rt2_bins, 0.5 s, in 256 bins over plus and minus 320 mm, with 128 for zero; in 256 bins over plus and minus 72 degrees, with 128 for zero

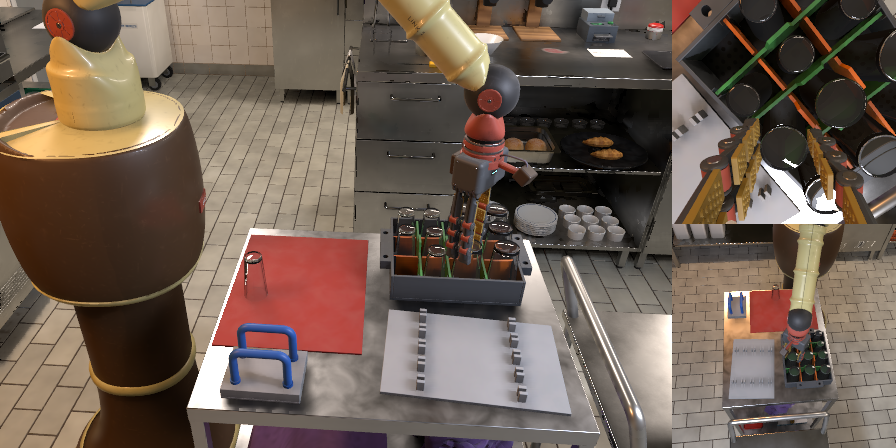R 714 -223 111, 0 0 -100, 69 73 0, 46. Base. Camera 461 -1072 699, 2 84 -54, 100 -2 0

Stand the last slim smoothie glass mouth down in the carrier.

0 128 128 133 128 128 128 153 128 128 128
